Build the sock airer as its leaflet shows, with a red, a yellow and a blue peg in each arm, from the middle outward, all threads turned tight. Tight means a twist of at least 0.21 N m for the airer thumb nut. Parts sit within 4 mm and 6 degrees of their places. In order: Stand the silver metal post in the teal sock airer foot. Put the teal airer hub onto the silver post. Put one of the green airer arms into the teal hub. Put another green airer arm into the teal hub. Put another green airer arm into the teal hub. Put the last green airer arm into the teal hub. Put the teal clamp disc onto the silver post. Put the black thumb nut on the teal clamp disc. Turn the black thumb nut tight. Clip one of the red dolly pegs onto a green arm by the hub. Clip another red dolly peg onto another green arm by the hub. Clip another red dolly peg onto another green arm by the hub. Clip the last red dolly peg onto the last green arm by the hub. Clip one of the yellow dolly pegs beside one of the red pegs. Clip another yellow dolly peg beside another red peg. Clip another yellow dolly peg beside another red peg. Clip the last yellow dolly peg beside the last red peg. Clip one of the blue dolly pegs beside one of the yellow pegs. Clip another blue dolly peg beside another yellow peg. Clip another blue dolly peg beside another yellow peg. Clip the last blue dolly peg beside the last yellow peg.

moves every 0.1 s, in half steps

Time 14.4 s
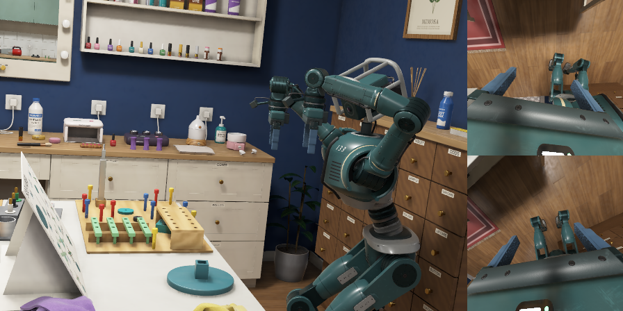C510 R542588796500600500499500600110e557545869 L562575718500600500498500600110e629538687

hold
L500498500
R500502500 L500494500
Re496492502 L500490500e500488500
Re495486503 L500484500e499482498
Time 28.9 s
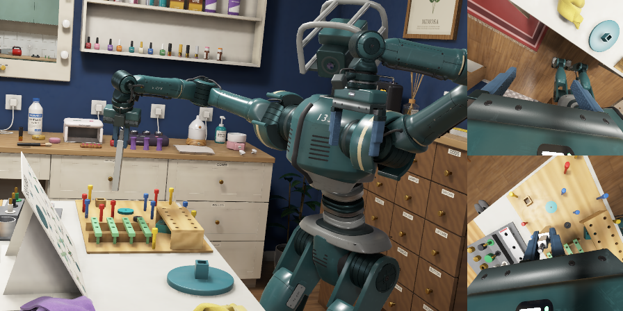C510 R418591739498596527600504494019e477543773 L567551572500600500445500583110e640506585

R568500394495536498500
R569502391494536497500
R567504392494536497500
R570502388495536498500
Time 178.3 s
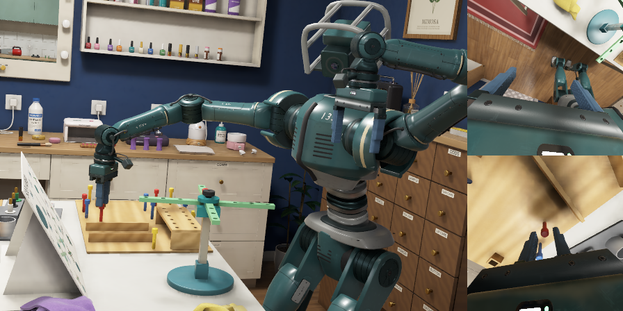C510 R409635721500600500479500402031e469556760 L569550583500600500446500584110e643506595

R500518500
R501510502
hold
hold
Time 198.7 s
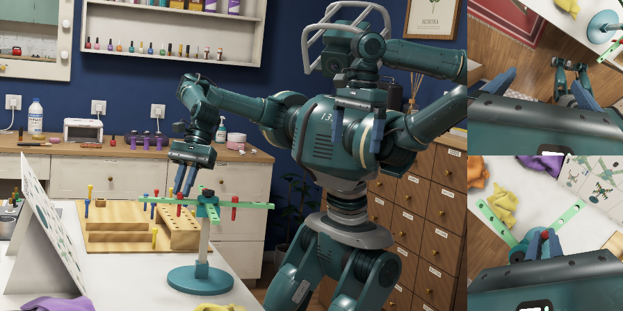C510 R475595619482587454407500537015e471538718 L569550583500600500446500584110e643506595

R500504500
hold
hold
R500500500500500500513
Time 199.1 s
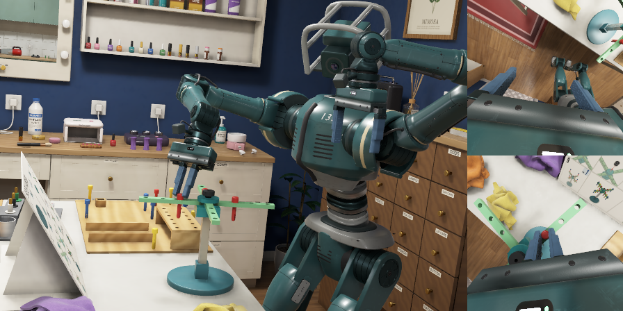C510 R475596619482587454407500537016e471538718 L569550583500600500446500584110e643506595

hold
hold
hold
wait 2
R500484500
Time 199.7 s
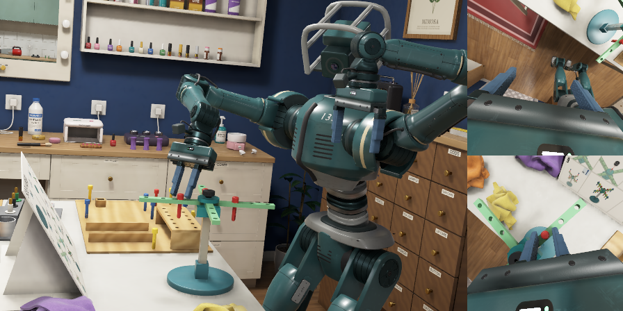C510 R475596619482587454407500537028e471538718 L569550583500600500446500584110e643506595

R499470503500500500503
R499466514501506497500
R495470532502516490500
R488480563503530480500
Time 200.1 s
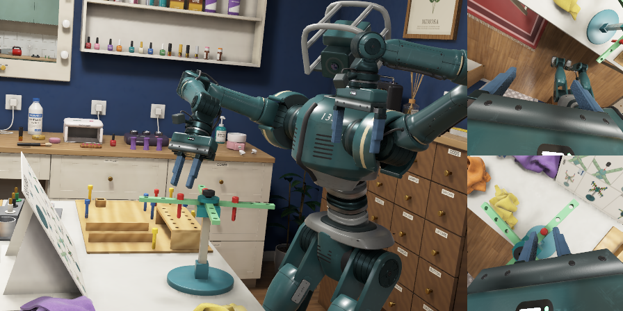C510 R475590621482587455408502540031e471535721 L569551583500600500446500584110e643506595

R481492592507544471500
R479502613510556468500
R479510622510562468500
R478516625513564468500e500500590
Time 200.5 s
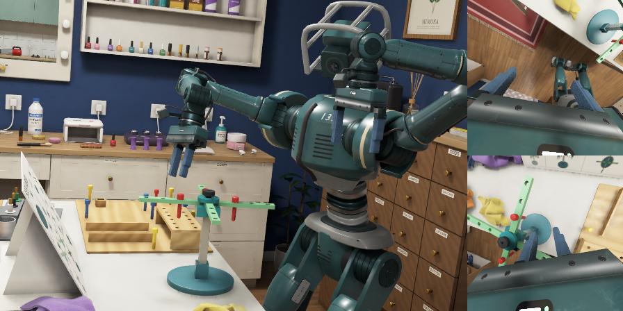C510 R470589646487593466435518574031e469535739 L569551583500600500446500584110e643506595

R476520626514566470500e507502589
R475522629515568472500e511508589
R477524628515568474500e516514589
R475524629517568477500e520516585
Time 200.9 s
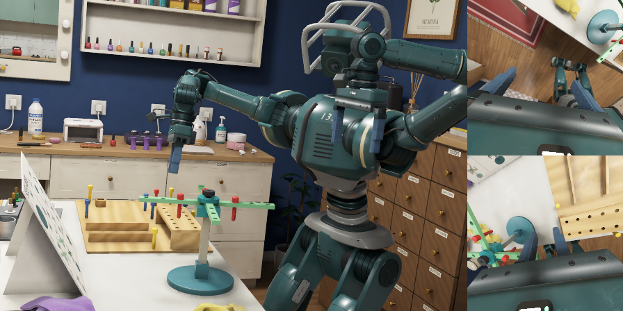C510 R465593670493598479477519596031e471536759 L569550583500600500446500584110e643506595

R477524628519568481500e524518580
R477522628520570483500e528516574
R476522626522570486500
R475522629523570488500
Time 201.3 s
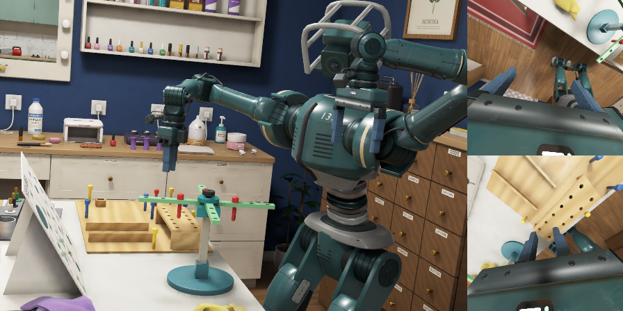C510 R459598701501600497537503593031e477540776 L569550583500600500446500584110e643506595

R477522628523568492500
R475522629526570493500
R475520629528570497500
R477520628528568501500
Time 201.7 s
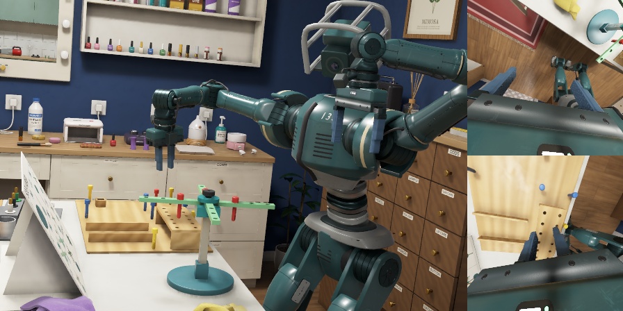C510 R454603729508599513578486561031e485546789 L569550583500600500446500584110e643506595

R477522628529568503500
R475522629530568505500
R475522629532566508500
R476526626532564510500
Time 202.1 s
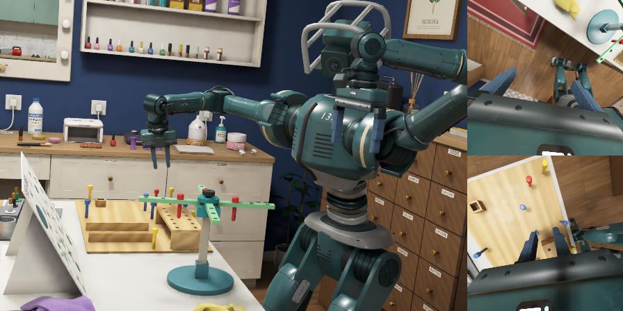C510 R449607757515595527598481511031e492552797 L569550583500600500446500584110e643506595

R475532624533564512500
R477542619533560514500
R479552606530550514500
R485558578523536513500
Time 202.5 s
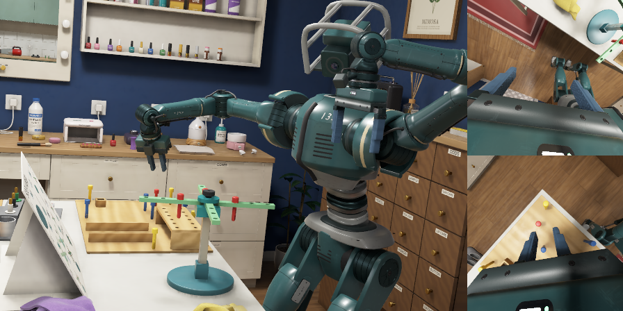C510 R444616782522589541593493465031e495554799 L569550583500600500446500584110e643506595

R489560551515524510500
R493548524507510505500
R498532508503502501500
R500516500
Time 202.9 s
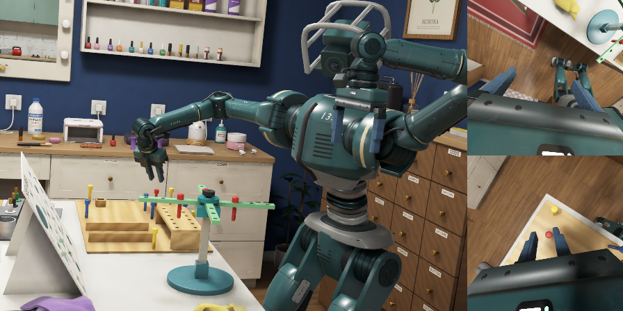C510 R443626789523587544589500455031e493555798 L569550583500600500446500584110e643506595

R500504500501500502500
hold
hold
R502512499
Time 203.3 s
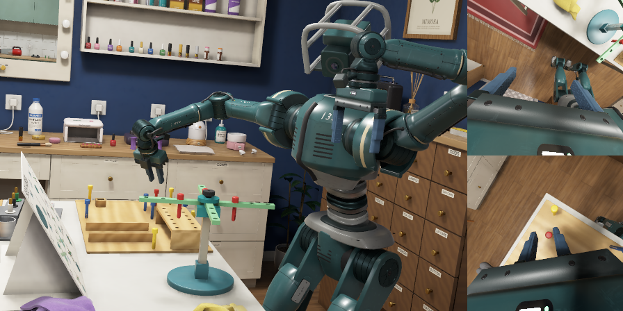C510 R443627789522587545589501454031e493555798 L569550583500600500446500584110e643506595

R503524496
R503530496
R504532498500502500500
R502528499
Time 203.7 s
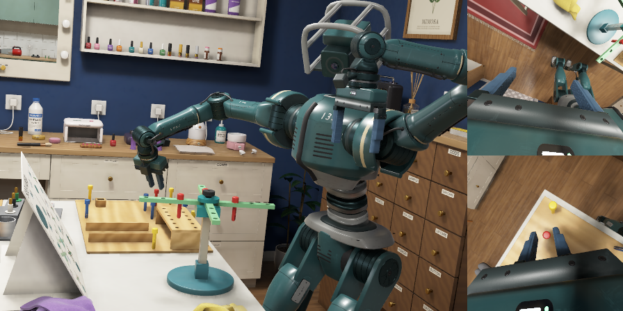C510 R444633788523587545589501454031e492556797 L569550583500600500446500584110e643506595

R500520500
R500510500
hold
hold
R500500500500500500469
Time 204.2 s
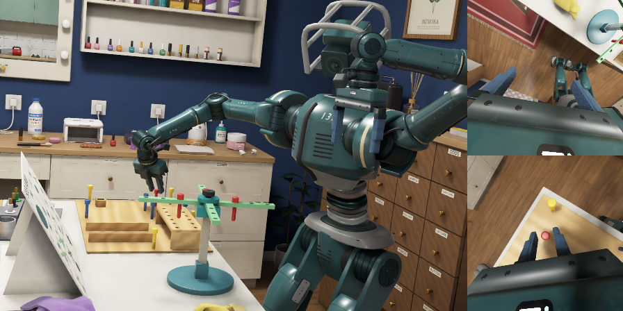C510 R444636788523587545589501454031e491556796 L569550583500600500446500584110e643506595

hold
hold
hold
hold
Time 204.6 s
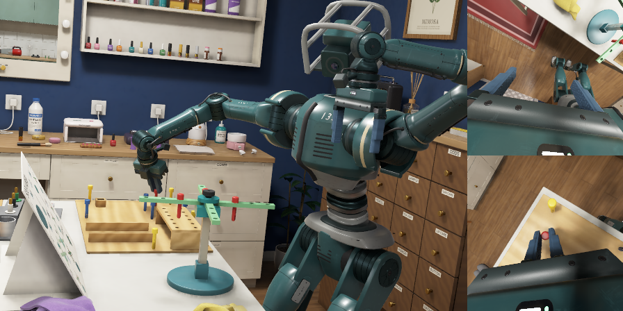C510 R444636788523587545589501454015e491556796 L569550583500600500446500584110e643506595

hold
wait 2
R500482500
R501462497500498500500
R503440489497494499500
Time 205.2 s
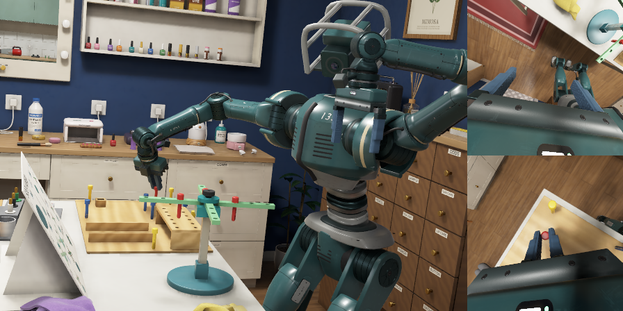C510 R444633788522587544589501454015e492556797 L569550583500600500446500584110e643506595

R505422475494490497500
R510416447488482495500
R517420421485470492500
R521430403482462491500
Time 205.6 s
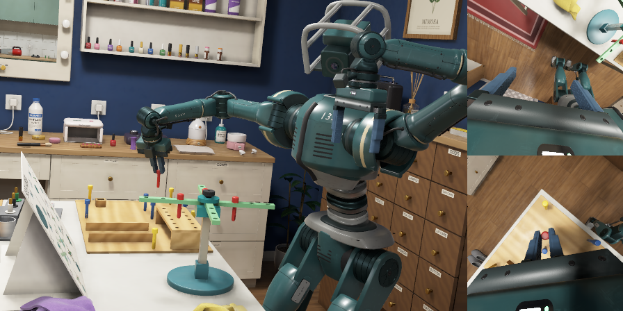C510 R446614777518590540595495468015e495554800 L569550583500600500446500584110e643506595

R523442393480458492500
R524452388479456495500
R526458382479454495500
R526462378479450495500e465474464
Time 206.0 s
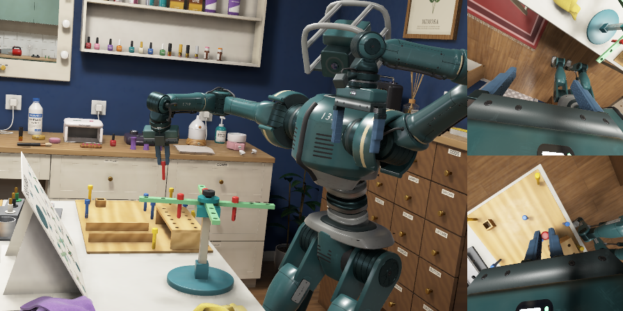C510 R451603752510595531599488503015e491552796 L569550583500600500446500584110e643506595

R525466376480450497500e462468459
R525468376481450499500
R527470379482450500500
R529470376482448500500
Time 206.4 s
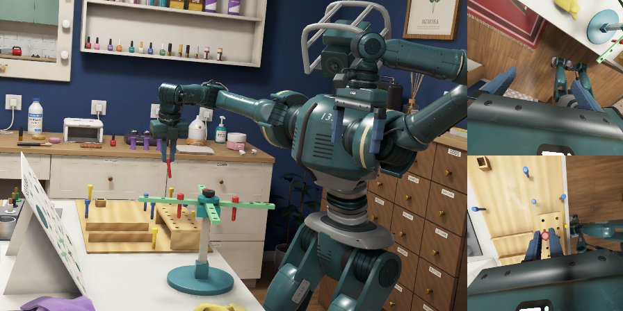C510 R457595726501598520591491541015e482545785 L569550583500600500446500584110e643506595

R530470378485448501500
R529470380487448505500e464466428
R529470380488448507500e469464424
R532468381489450508500e472468417
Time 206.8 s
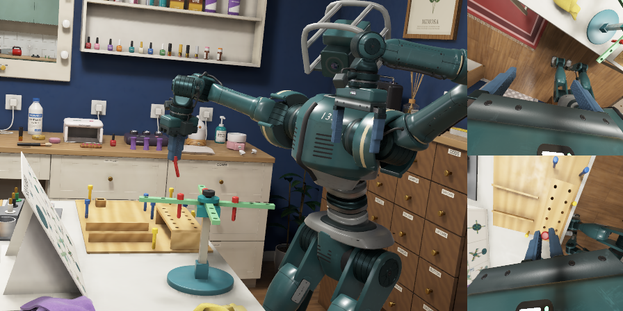C510 R464589699492599509567498574015e474538769 L569550583500600500446500584110e643506595

R534468380489450508500e476472413
R534468380490448510500e482474410
R535468382491448514500e489472406
R537468381494448514500e496472403
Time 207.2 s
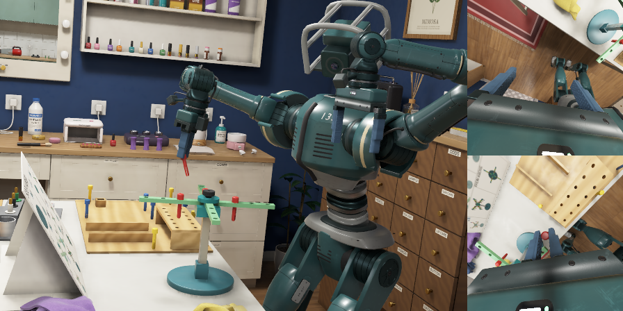C510 R471581673483599497533508594015e470532749 L569550583500600500446500584110e643506595

R537468383494450514500e503474403
R539466382495450516500e511474401
R540466384496450518500e518476402
R538468385497450520500e526478405
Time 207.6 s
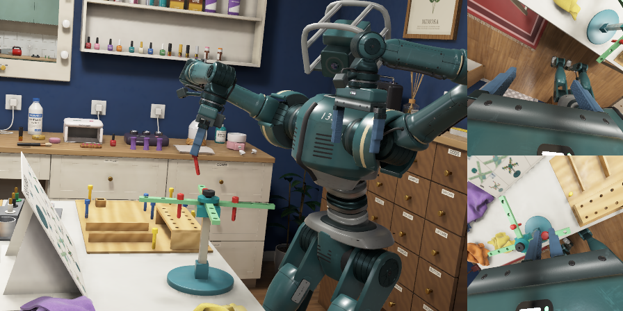C510 R479575650476596488499512599015e473526726 L569550583500600500446500584110e643506595

R538472385498450522500
R541478381499450523500
R539486382500452525500
R535502395501458524500
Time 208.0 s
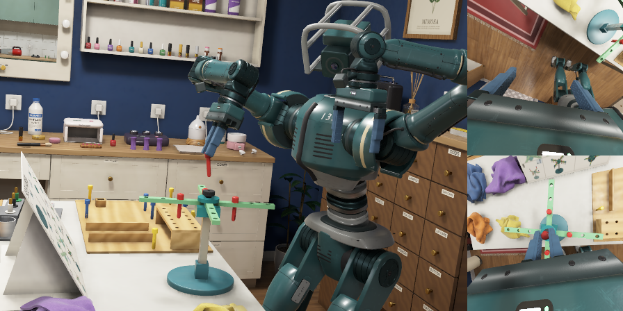C510 R490569621466591475455508589015e481523705 L569550583500600500446500584110e643506595

R530518412502466521500
R518534436501476515500
R509546461500484509500
R502542483
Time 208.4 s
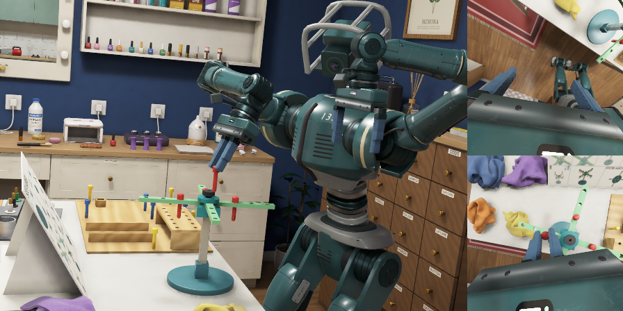C510 R495574607462587470439501579015e488526693 L570551583500600500446500584110e643506595

R500532496498498501500
R498516501
R498506501
hold
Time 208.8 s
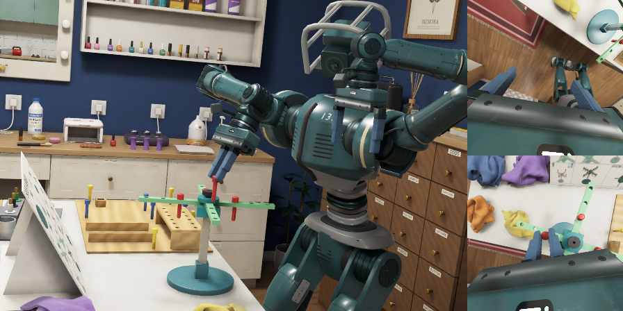C510 R495580605461587468437501578015e487529692 L569550583500600500446500584110e643506595

hold
hold
R498504501
R497508499
R496510497
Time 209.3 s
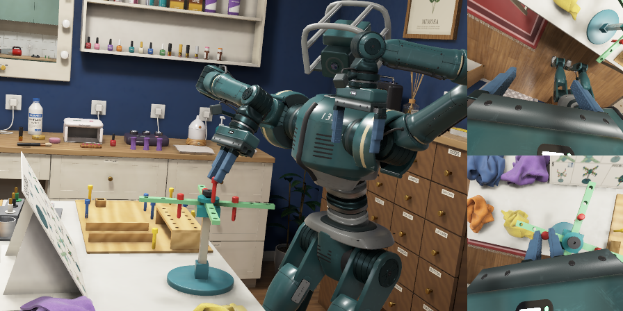C510 R495581605461587468437501578015e487529692 L569550583500600500446500584110e643506595

R496510497
R497510499
R499510498
R500510500
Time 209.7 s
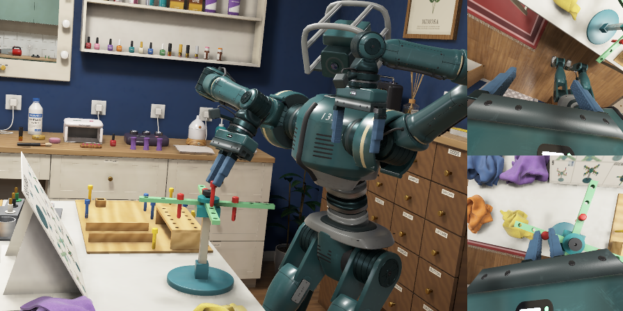C510 R494583605462587468437501578015e487530692 L569550583500600500446500584110e643506595

R500512500
R500512500
R500510500
R500510500
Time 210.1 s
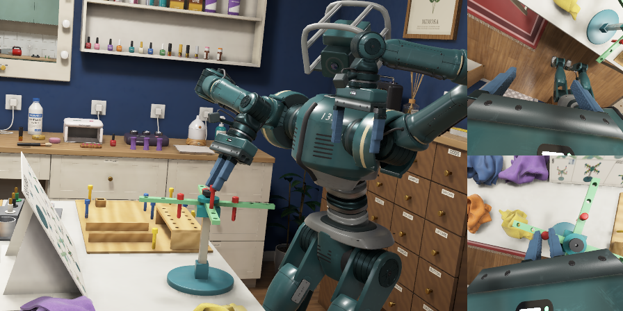C510 R494586605461587468437501578015e487531692 L569550583500600500446500584110e643506595

R500512500
R500512500
R500510500
R500510500
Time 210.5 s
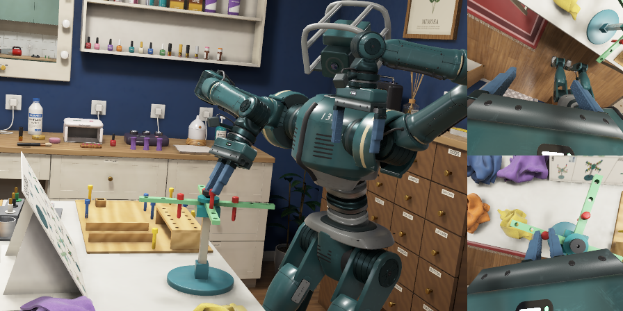C510 R494588605462587468437501578015e486532692 L569550583500600500446500584110e643506595

R500510500
R500510500
R500512500
R500512500
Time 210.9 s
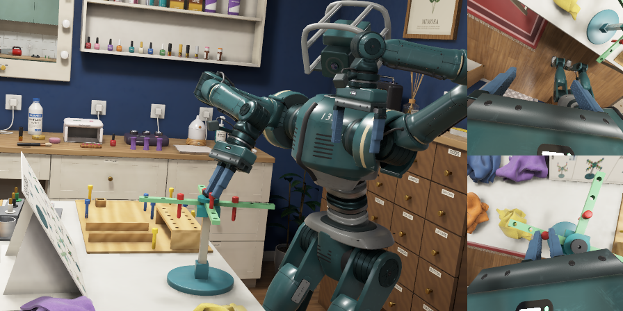C510 R494591605461587468437501578015e486534691 L569550583500600500446500584110e643506595

R500512500
R500510500
R500510500
R500510500
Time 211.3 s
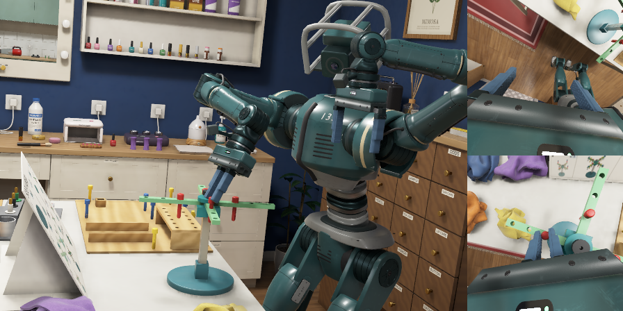C510 R494593605462587468437501578015e486535691 L569550583500600500446500584110e643506595

R500510500
R500510500
R500510500
hold
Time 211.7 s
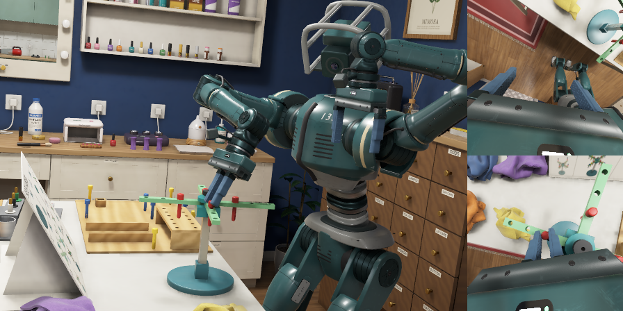C510 R494595605461587468437501578015e486536691 L569550583500600500446500584110e643506595

hold
hold
R500500500500500500513
hold
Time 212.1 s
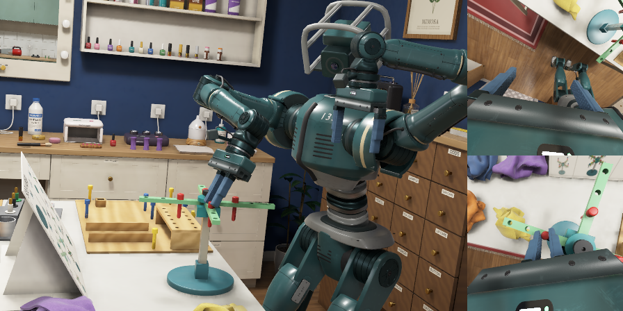C510 R494596605461587468437501578020e486536691 L569550583500600500446500584110e643506595

hold
hold
hold
hold
R500484500
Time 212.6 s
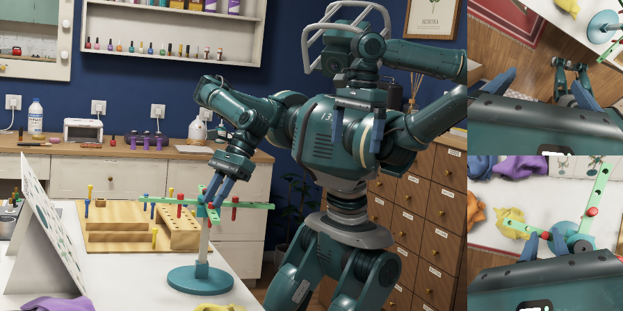C510 R494595605461587468437501578028e486536691 L569550583500600500446500584110e643506595

R500468500
R496454509502500499503
R490446519503502496500
R479454541505502493500
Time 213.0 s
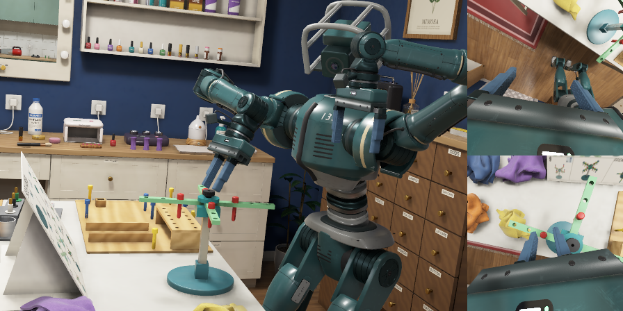C510 R492585608463588470438501578031e485531693 L569551583500600500446500584110e643506595

R466468563508502489500
R452486584510504485500
R445502597513504482500
R443518602513504482500
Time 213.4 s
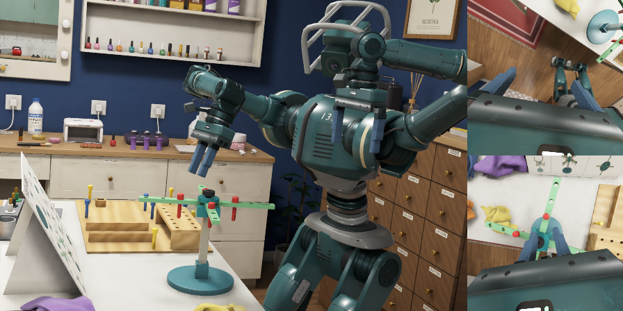C510 R482583627473594478440501580031e477530709 L569551583500600500446500584110e643506595

R443530602513504482500
R446542599515504481500
R450550597514506484500e478526577
R451558592512506485500e483528575
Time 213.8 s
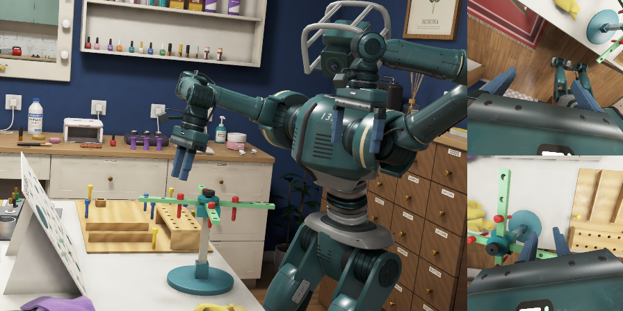C510 R470593649485598488443501582031e469536728 L569551583500600500446500584110e643506595

R452564589512504485500e486536568
R454572583512504485500e491538559
R456578580513504486500
R463582567510502490500
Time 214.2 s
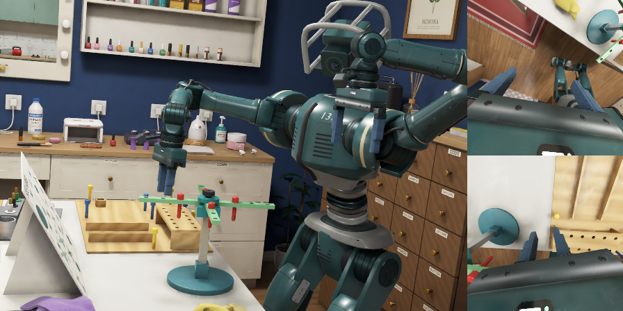C510 R460609667496600497445500584031e467544742 L569550583500600500446500584110e643506595

R469586553507502492500
R480580535506502494500
R490568519503502496500
R497548506
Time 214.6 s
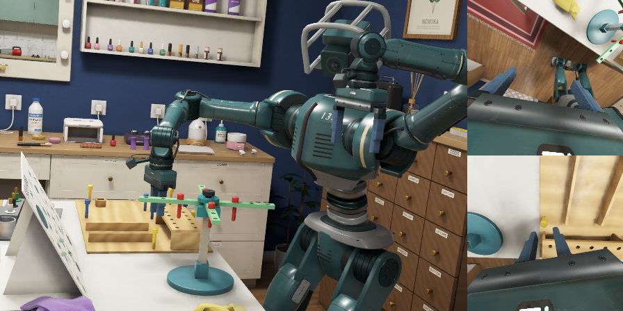C510 R456625674500600500446500584031e467553746 L569550583500600500446500584110e643506595

R498528501
R500514500
hold
hold
hold
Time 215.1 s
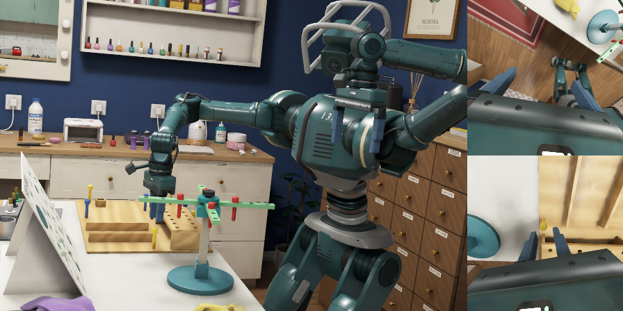C510 R456628674500600500446500584031e466555746 L569550583500600500446500584110e643506595

R500510496
R499524494
R500532496
R499532498
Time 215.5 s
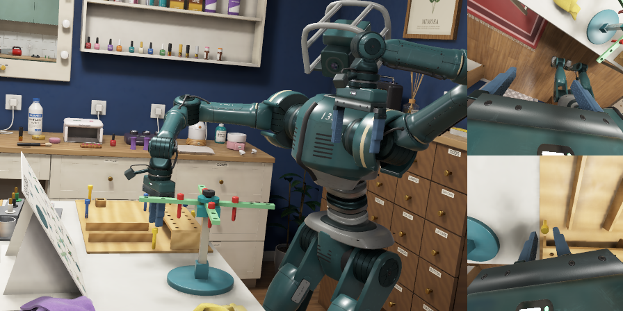C510 R456632673500600500446500584031e466557744 L569551583500600500446500584110e643506595

R500526500
R500520500
R500512500
hold
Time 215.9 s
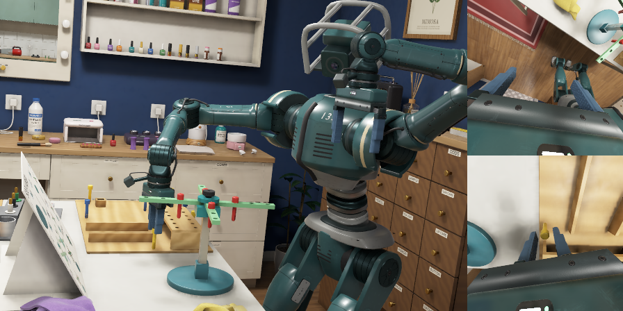C510 R456637673500600500446500584031e466559744 L569550583500600500446500584110e643506595

hold
R500500500500500500469
hold
hold
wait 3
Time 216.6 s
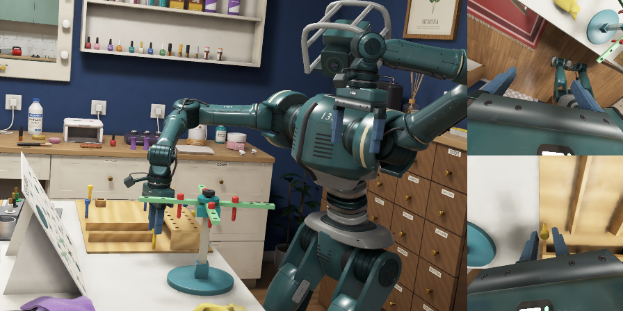C510 R456637673500600500446500584023e466559744 L569550583500600500446500584110e643506595

hold
hold
hold
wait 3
R500484500
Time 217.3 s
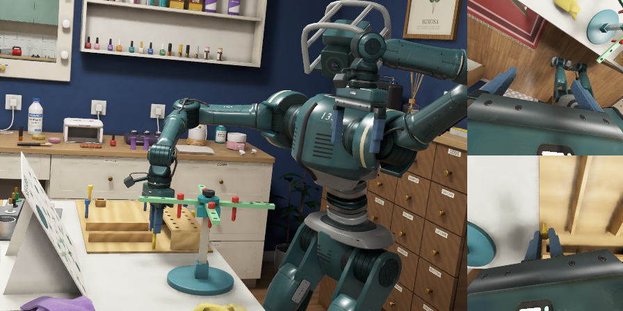C510 R456637673500600500446500584015e466559744 L569550583500600500446500584110e643506595

R502464499e498474501
R503436496e499466503
R507416496e501462506
R519400488500498500500
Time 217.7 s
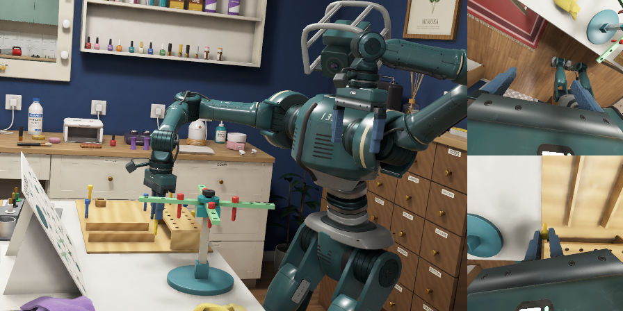C510 R457624672500600500446500584015e466552745 L569550583500600500446500584110e643506595

R530394480502496499500
R546396467502496499500
R557406458500494500500
R563412453500494500500
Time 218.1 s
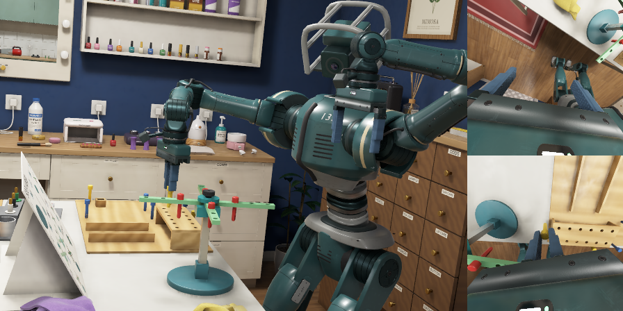C510 R465604667500600500444500583015e467542741 L569550583500600500446500584110e643506595

R563414453502494499500
R562420454502494499500e514452450
R558426456500494500500
R553438463500494500500
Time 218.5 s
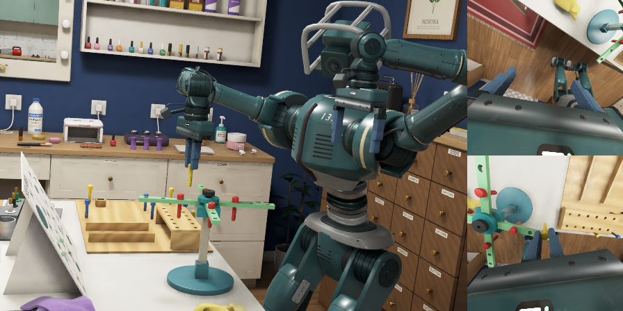C510 R480583655499600501440499580015e470532729 L569551583500600500446500584110e643506595

R543456470499496498500
R531484477
R522508482500498500500
R512522489
